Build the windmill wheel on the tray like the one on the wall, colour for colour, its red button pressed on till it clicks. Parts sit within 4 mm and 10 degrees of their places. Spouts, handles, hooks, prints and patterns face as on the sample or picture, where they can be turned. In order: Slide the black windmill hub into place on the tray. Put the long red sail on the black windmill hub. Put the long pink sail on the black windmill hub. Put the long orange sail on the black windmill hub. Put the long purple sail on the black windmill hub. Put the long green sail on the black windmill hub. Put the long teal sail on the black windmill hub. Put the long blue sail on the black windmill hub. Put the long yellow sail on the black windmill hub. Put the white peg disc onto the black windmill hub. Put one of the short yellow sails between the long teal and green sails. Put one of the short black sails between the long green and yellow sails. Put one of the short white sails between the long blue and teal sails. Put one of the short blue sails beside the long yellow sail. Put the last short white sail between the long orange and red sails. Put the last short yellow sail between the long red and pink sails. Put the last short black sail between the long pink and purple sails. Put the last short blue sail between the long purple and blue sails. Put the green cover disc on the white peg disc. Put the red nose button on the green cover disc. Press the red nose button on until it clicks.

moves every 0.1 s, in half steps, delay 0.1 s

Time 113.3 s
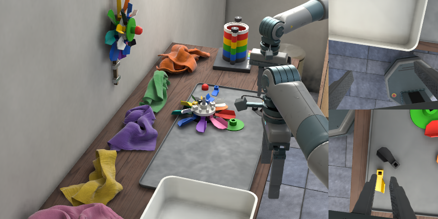C531 R592753696500600500405500532027e665676739 L562710517500600500503500600128e589661439

hold
R504502498500498500500
hold
hold
hold
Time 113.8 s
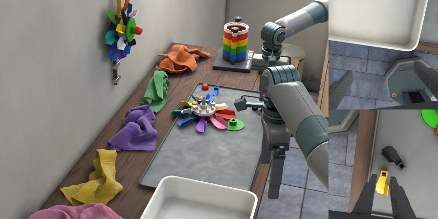C531 R593756696500600500404500529027e666677739 L561710517500600500503500600128e589661439

R500508498
R500518498
R500522498
R500520500
R502512500
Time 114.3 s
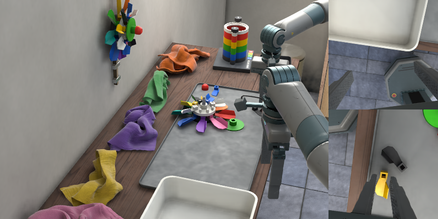C531 R593759696500600500404500529027e665677739 L561710517500600500503500600128e589661439

R502506500502500500473
R502500498
hold
hold
R502494498
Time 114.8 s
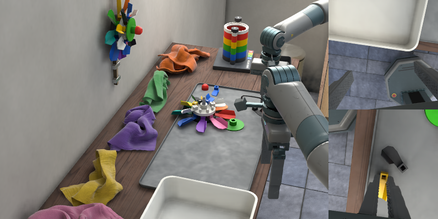C531 R593761696500600500404500529015e665677739 L561710517500600500503500600128e589661439

R500476498500504500500
R492452494500512500500
R471428486500540500500
R444418473500572500500
R418426460500600500500e401466487 Le498502502
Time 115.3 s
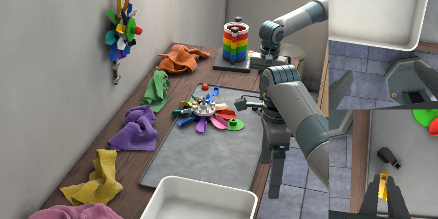C531 R591753695500600500409500540015e664676739 L561710517500600500503500600128e589661439

R397444451500616500500e379460480
R387464448500624502500e366456469
R383478446500628502500
R381488444500628502500
R379494444500626502500
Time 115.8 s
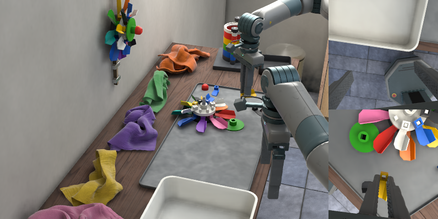C531 R569744686501600500467500595015e641669735 L561711517500600500503500600128e589661439

R383500444502618502500e373478443
R389506448502606502500e383482440
R409510455500576502500
R432512468500544502500
R461510480
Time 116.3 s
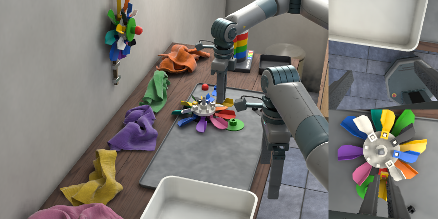C531 R547745676501600500538500592015e617665724 L561711517500600500503500600128e589661439

hold
R496500496500502502500
hold
hold
hold
R502500500500496500500
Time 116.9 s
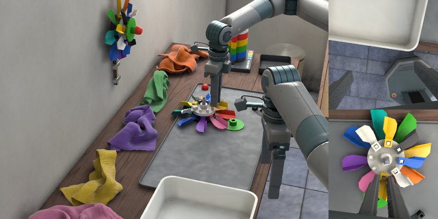C531 R543746674500600500543500590015e612665722 L561710517500600500503500600128e589661439

R502504502500492500500
R502508502
R502510500
R502514498500500500500
R502516498500504500500
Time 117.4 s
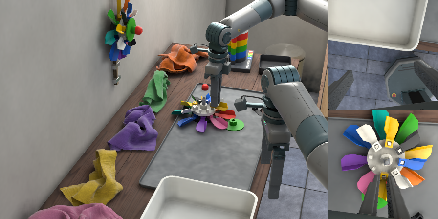C531 R543748674500600500540500592015e612666722 L561711517500600500503500600128e589661439

R502516498
R502512498
R502508500
hold
hold
